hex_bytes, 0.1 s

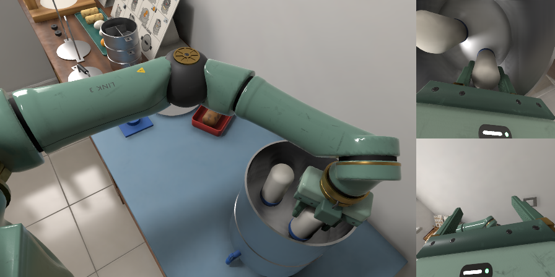R 205 61 -3, 47 7 88, 86 19 -48, 110. L 237 521 216, -1 100 0, 89 1 -45, 48. Base. Camera 737, 5 79 61, 100 -6 0

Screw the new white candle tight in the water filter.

80080080080080080000080080180080C802AA0A65800800800
